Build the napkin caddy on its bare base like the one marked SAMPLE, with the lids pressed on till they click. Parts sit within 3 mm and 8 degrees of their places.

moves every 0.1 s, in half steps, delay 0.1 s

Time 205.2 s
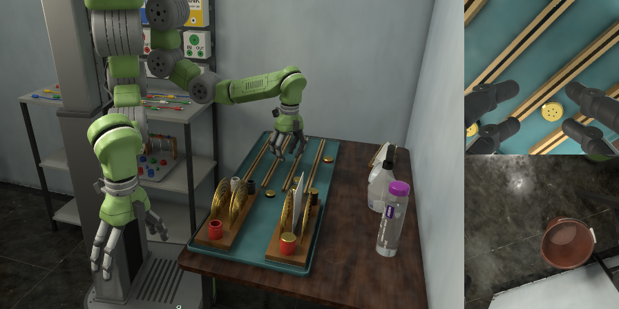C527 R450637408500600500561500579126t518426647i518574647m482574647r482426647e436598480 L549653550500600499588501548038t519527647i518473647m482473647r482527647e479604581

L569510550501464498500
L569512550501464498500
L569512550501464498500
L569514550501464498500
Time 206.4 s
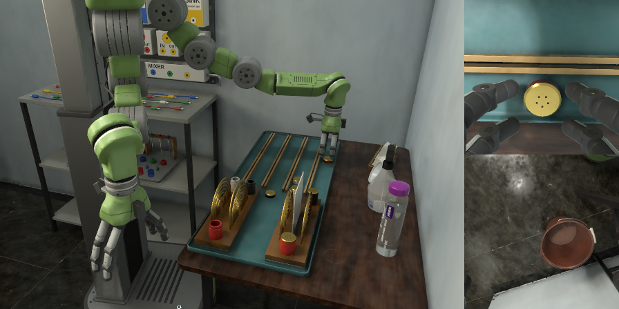C527 R450637408500600500561500579126t518426647i518574647m482574647r482426647e436598480 L589666578499600500532501595038t519527647i518473647m482473647r482527647e514592587

hold
hold
hold
L499506502
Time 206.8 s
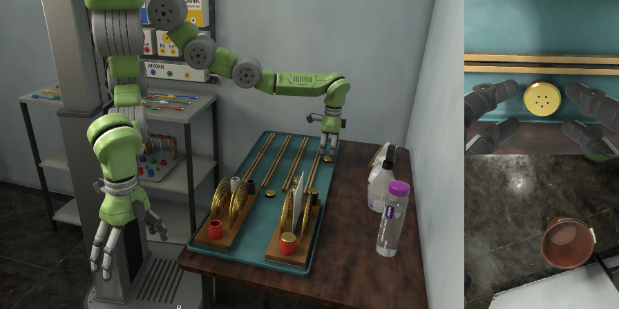C527 R450637408500600500561500579126t518426647i518574647m482574647r482426647e436598480 L589665578499600500532500595038t519527647i518473647m482473647r482527647e513592587

L499512502
L498516501
L498520501
L498520501
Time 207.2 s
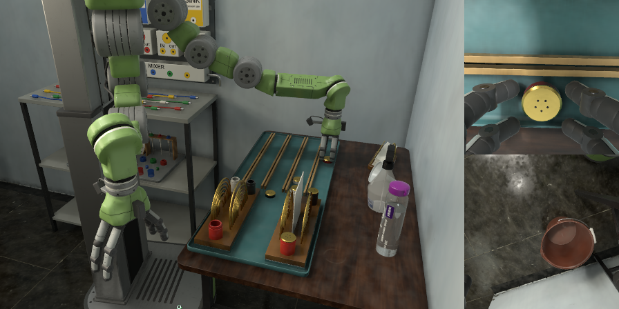C527 R450637408500600500561500579126t518426647i518574647m482574647r482426647e436598480 L589669578499600500532500595038t519527647i518473647m482473647r482527647e514592587

L498516501
hold
L498502501
hold
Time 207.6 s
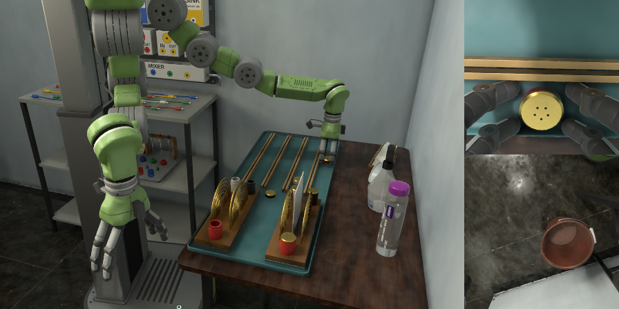C527 R450637408500600500561500579126t518426647i518574647m482574647r482426647e436598480 L589671578500600500532500595038t519527647i518473647m482473647r482527646e514592587

hold
hold
Lt500498500i500502500m500502500r500498500
Lt500495500i500505500m500505500r500495500
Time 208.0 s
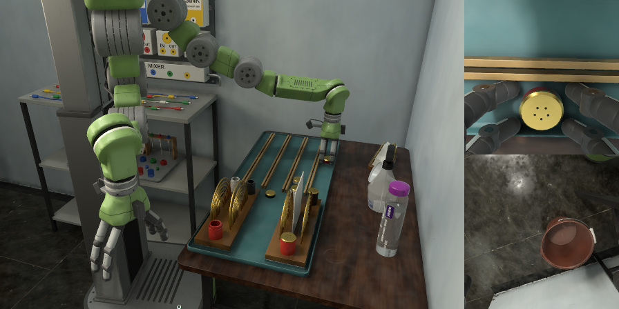C527 R450637408500600500561500579126t518426647i518574647m482574647r482426647e436598480 L589671578500600500532500595038t519527647i518473647m482473647r482527646e514592587

Lt500495500
Lt500495500i500505500m500505500
Lt500495500i500505500m500505500r500495500
Lt500495500i500505500m500506500r500495500
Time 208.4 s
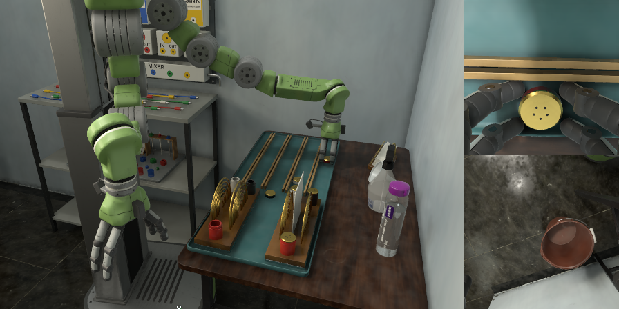C527 R450637408500600500561500579126t518426647i518574647m482574647r482426647e436598480 L589671578500600500532500595027t519521647i518478647m482476647r482525647e514592587

Lt500495500i500505500r500494500
Lt500495500i500505500m500506500
Lt500499500i500505500m500502500r500493500
Li500501499r500493499
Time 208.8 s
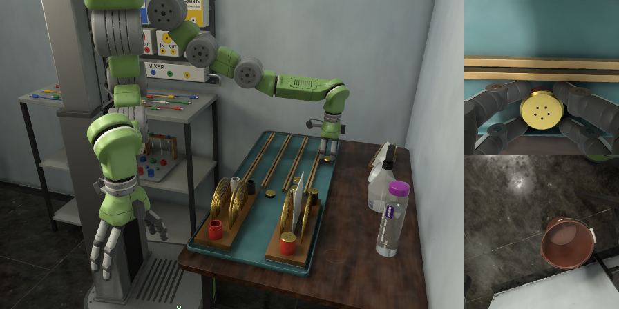C527 R450637408500600500561500579126t518426647i518574647m482574647r482426647e436598480 L589671578500600500532500595018t519516647i518483647m482480647r482524647e514592587

Lt500501499m500501499r500493499
Li500499500r500492499
hold
hold
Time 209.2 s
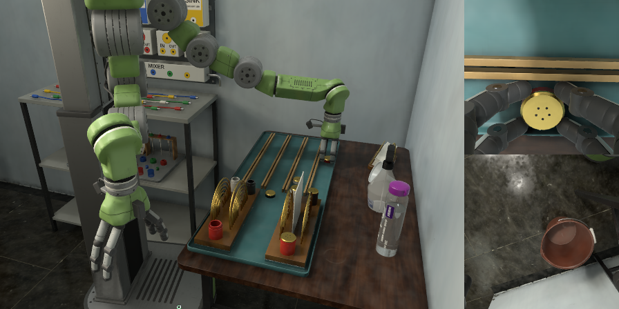C527 R450637408500600500561500579126t518426647i518574647m482574647r482426647e436598480 L590671578500600500532500595019t519518646i518483646m482480647r482522647e514592587

Lr500492499
Lt500501500
hold
Lt500499500i500503499m500503499r500495498
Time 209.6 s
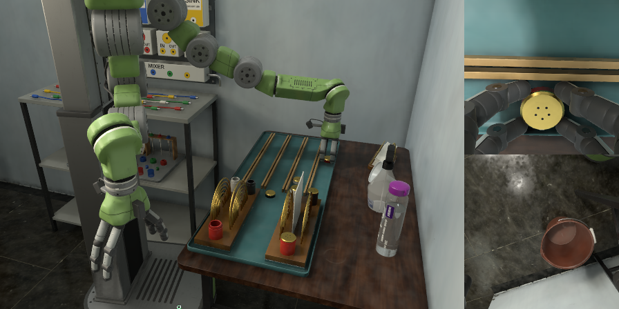C527 R450637408500600500561500579126t518426647i518574647m482574647r482426647e436598480 L590671578500600500532500595020t519518646i518483647m482480647r482521648e514592587

Lt500495498i500508497m500508497r500490496
Lt500492497i500513495m500513495r500485494
L496500499r500485495
L496482499i500510497
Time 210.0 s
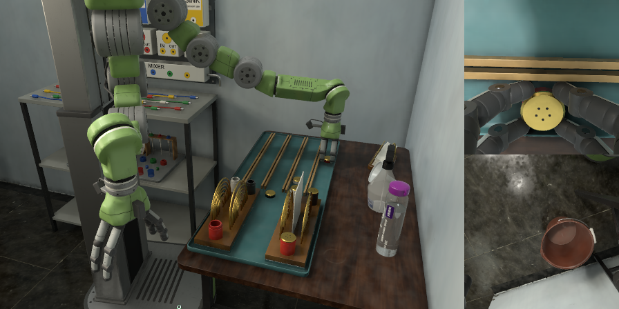C527 R450637408500600500561500579126t518426647i518574647m482574647r482426647e436598480 L589671578500600500532500595014t519516645i518486646m482482646r482520646e514592587

L495460496500502500500i500509497m500511497
L487452480500506500500t500497499i500505498m500507498r500490497
L475458459500508500500i500506498m500508498
L462462439500510500500t500496499i500508497m500510497r500488497
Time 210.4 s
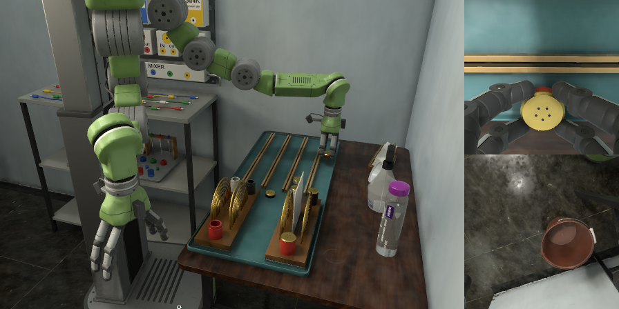C527 R450637408500600500561500579126t518426647i518574647m482574647r482426647e436598480 L588664575500600500535500594014t519516645i518486646m482482646r482519646e512593586

Re500502500 L454464422500514500500t499495499i500509497m500511497r500487496e468506468
L450466414499514502500i500510496m500511496
L446468413499514502500r500486495
L444472415499514502500t500495498
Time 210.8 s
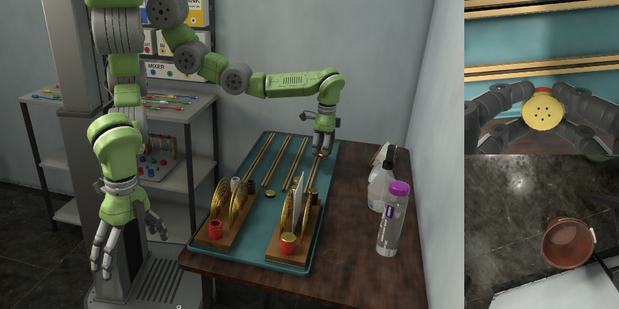C527 R450637408500600500561500579126t518426647i518574647m482574647r482426647e436598480 L578656557500600500543500590013t518516646i518486646m482482646r482519647e504596579

L446472415500514500500i500509497m500511496
L444474415500514500500
L441476416499514502500i500508497m500510497r500488496
L441476418498514501500t500497499i500507498m500509498r500489497
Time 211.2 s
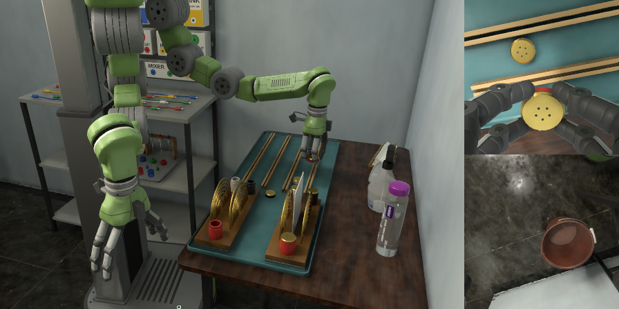C527 R450637408500600500561500579126t518426647i518574647m482574647r482426647e436598480 L566650538501600501553499585013t519515646i518486646m482482646r482519647e497597572

L439478417498516501500t500496499i500508497m500510497r500488496
L437480419499516502500t499497499i500506498m500508497r500490497
L438480419500514500500
L437482419500514500500
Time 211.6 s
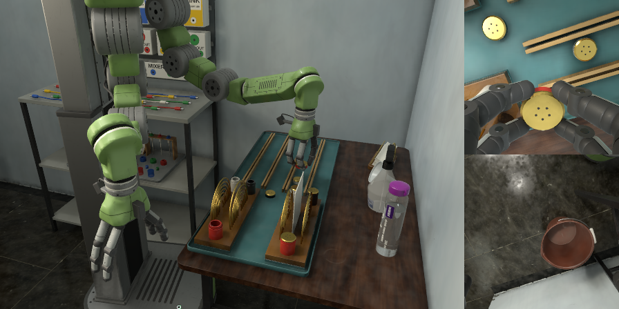C527 R450637408500600500561500579126t518426647i518574647m482574647r482426647e436598480 L553646519500600500562500578014t519516646i518486646m482482646r482519647e491597564

L434482420499514502500t500497499
L432484421498514501500
L432484421498514499500
L431486423500514500500
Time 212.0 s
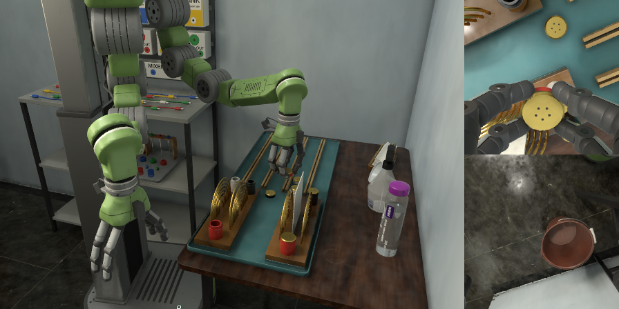C527 R450638408500600500561500579126t518426647i518574647m482574647r482426647e436598480 L538642501500600500570500571014t519516646i518486646m482482646r482519647e486595556

L428488425499514502500
L428490425498514501500
L426494426498514501500
L425498428498514499500
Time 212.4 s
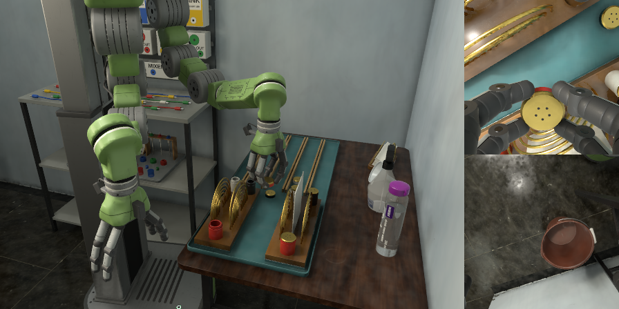C527 R450637408500600500561500579126t518426647i518574647m482574647r482426647e436598480 L523640483500600500578500563014t519516646i518486646m482482646r482519647e481593547

L425500428500514500500
L424506427500514500500
L425512430498514499500t500496498i500508497m500510497r500488496
L425524436498514501500t500495498i500509497m500511497r500487496
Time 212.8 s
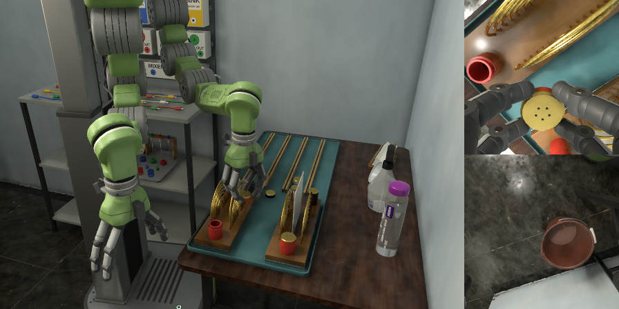C527 R450637408500600500561500579126t518426647i518574647m482574647r482426647e436598480 L507642467500600501584499554014t519516646i518486646m482482646r482519647e475589537

L430536442498514501500t500494498m500512496
L448548457498512499500i500509496r500486495
L469552476498510499500
L488534492t499495498
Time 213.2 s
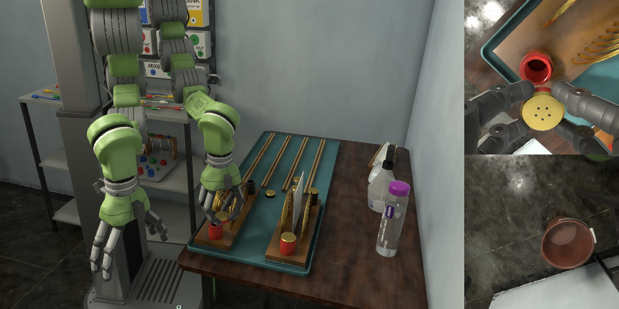C527 R450638408500600500561500579126t518426647i518574647m482574647r482426647e436598480 L494650455500600501589499546013t519515646i518486646m482482646r482519647e470587529

hold
L501500502t499496499i500507498m500510497r500489497
Lt500498499i500505498m500508497r500491497
L499500504498502499500
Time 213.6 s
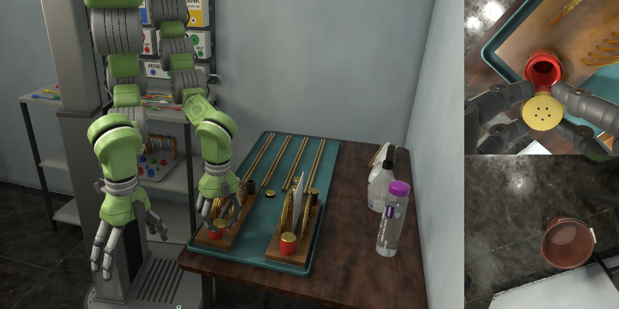C527 R450637408500600500561500579126t518426647i518574647m482574647r482426647e436598480 L493654454500600500590500545013t519515646i518486646m482482646r482519647e469587528

L494500515489502495500t500497499r500490497
L487502531478500489500
L481502542472498488500
L481502542472500488500t499496498i500507498m500510497r500488496
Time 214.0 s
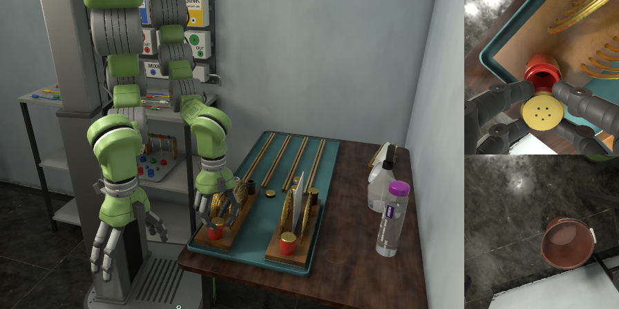C527 R450638408500600501561500579126t518426647i518574647m482574647r482426647e436598480 L491654458505599489590500544014t519516646i518486646m482482646r482519647e466596536

L484504533475500486500t499495498i500509497m500511496r500487495
L490504520475500486500t500494498r500486495
L495504511483500493500t500497499i500505498m500508497r500490497
L496504505
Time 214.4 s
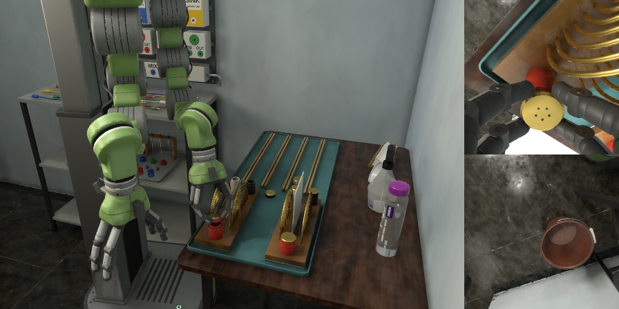C527 R450637408500600501561500579126t518426647i518574647m482574647r482426647e436598480 L489655463514595471590500544013t519515645i518486646m482482646r482519647e460610553

L499504502
L499504502i500506498
L499504502
L500502500
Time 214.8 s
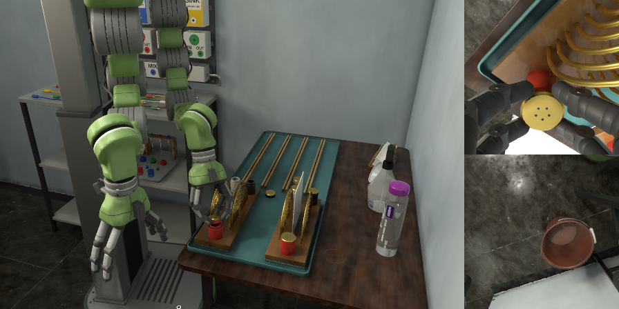C527 R450638408500600501561500579126t518426647i518574647m482574647r482426647e436598480 L489656463514594470590500544014t519516646i518486646m482482646r482519647e459611555

L501500498
L501500496
L502500494
L504498495
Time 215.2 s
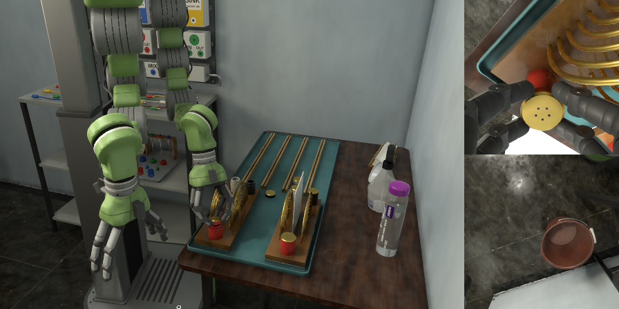C527 R450637408500600500561500579126t518426647i518574647m482574647r482426647e436598480 L489656462514594470590500544014t519516646i518486646m482482646r482519647e459611554

L503498497508500502500
L501500496519500508500
L502500494526500512500
L502500494527500514500
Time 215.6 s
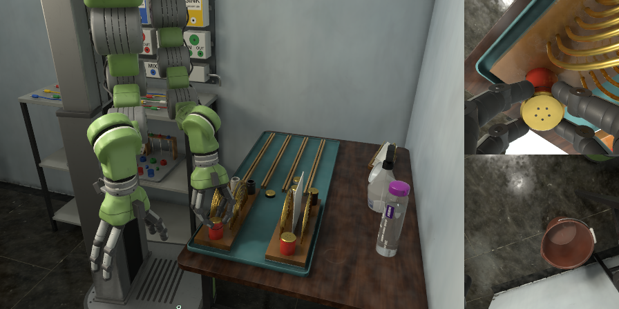C527 R450637408500600500561500579126t518426647i518574647m482574647r482426647e436598480 L490657461510597479590500544014t519516646i518486646m482482646r482519647e461608549

L502500494527500514500
L501500496526500512500
L499500502517500507500
L498500506
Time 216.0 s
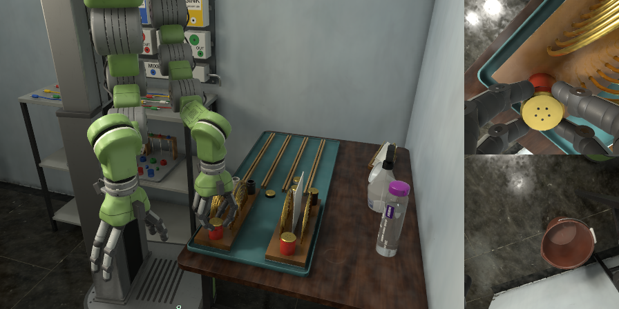C527 R450638408500600500561500579126t518426647i518574647m482574647r482426647e436598480 L490657460501600499590500544014t519516646i518486646m482482646r482519647e466596536

hold
Li500507498m500510497r500489496
Li500506498m500509497r500490497
hold
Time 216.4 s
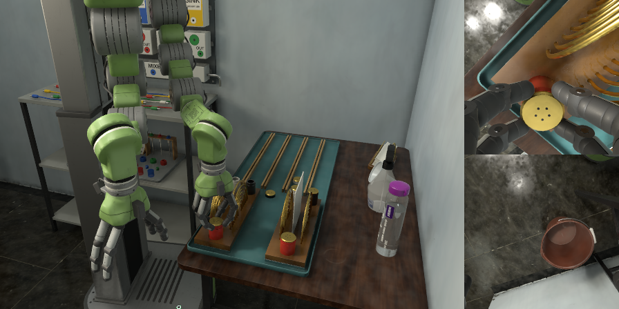C527 R450637408500600500561500579126t518426647i518574647m482574647r482426647e436598480 L490657461500600500590500544014t519515646i518486646m482482646r482519647e467595535

Lt500498499i500505499m500507498r500492498
Lt500499499i500502499m500503499r500497499
Lt500501500i500499500m500499500r500501500
Lt500501500i500499500m500499500r500501500
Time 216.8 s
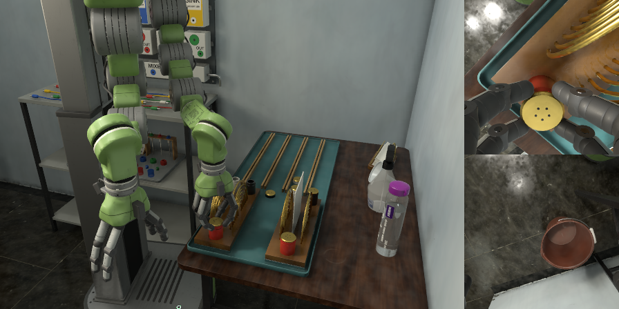C527 R450638408500600501561500579126t518426647i518574647m482574647r482426647e436598480 L490657461500600500590500544015t519516645i518485646m482481646r482520647e467595535

Lt500502500i500498500m500498500r500502500
Lt500503500i500498500m500498500r500502500
Lt500506501i500493500m500495500r500505500
Lt500506501i500491500m500494500
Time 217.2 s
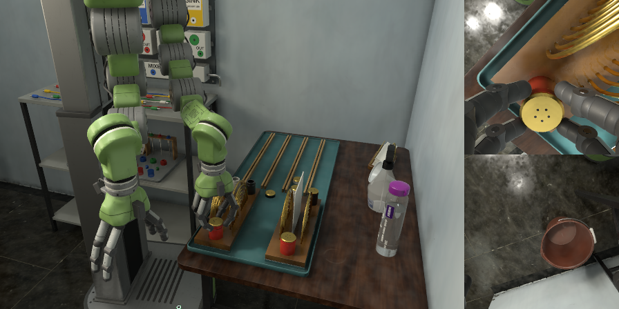C527 R450637408500600500561500579126t518426647i518574647m482574647r482426647e436598480 L490657461500600500590500544020t519519645i518483646m482479646r482522647e467595535

Li500493500r500503500
Lt500503500m500499500
hold
L499484502
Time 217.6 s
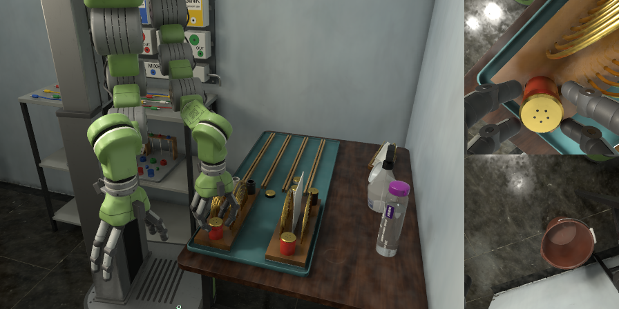C527 R450637408500600500561500579126t518426647i518574647m482574647r482426647e436598480 L490657461500600500590500544033t519524646i518475646m482474646r482526647e466595535

L501470498
L506474485
L515490471
L513496477
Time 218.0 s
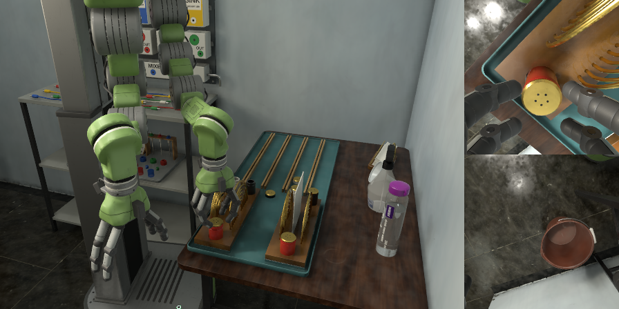C527 R450637408500600500561500579126t518426647i518574647m482574647r482426647e436598480 L491653458500600500590500544034t519525646i518475646m482475646r482526647e467593533

hold
L498498501500500500500
L497496503
Lt500499500i500501500m500501500r500497499
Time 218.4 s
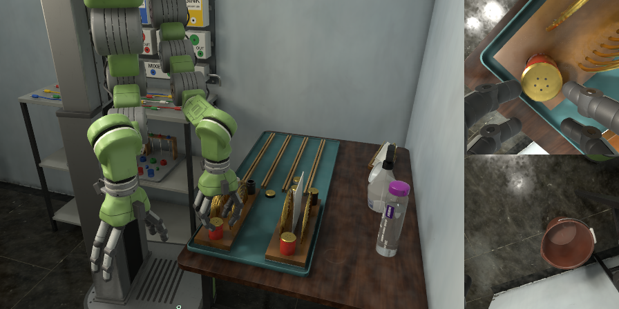C527 R450638408500600500561500579126t518426647i518574647m482574647r482426647e436598480 L493653456500600500590500544034t519525646i518475646m482475646r482526647e469589530

Lt500496500i500504500m500504500r500494499
hold
Lt500496500i500504500m500504500r500496500
Lt499496500i500504500m500504500r500496500
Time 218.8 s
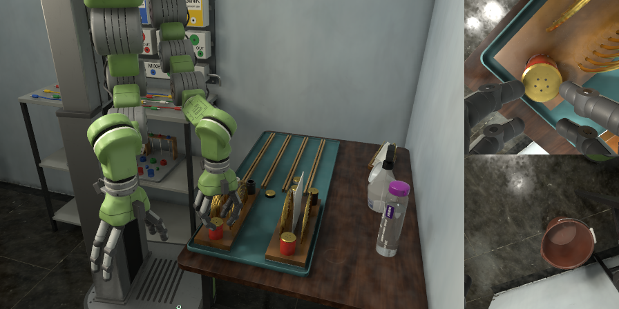C527 R450638408500600500561500579126t518426647i518574647m482574647r482426647e436598480 L493653456500600500590500544027t519521646i518478646m482478646r482521646e469589530

Lt499496500i500504500m500504500r500496500
Lt500496500i500504500m500504500r500496500
Lt500496500i500504500m500504500r500496500
Lt500496500i500504500m500504500r500496500
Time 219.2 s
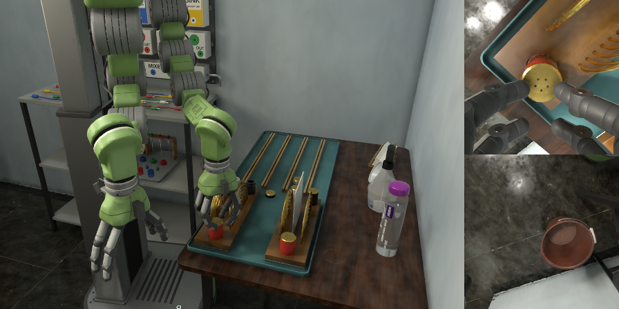C527 R450637408500600500561500579126t518426647i518574647m482574647r482426647e436598480 L493653456500600500590500544018t518517646i518483646m482482646r482517646e469589530

Lt500496500i500504500m500504500r500496500
Lt500496500i500504500m500504500r500496500
Lt500496500i500504500m500504500r500496500
Lt500496500i500504500m500504500r500496500
Lt500496500i500504500m500504500r500496500
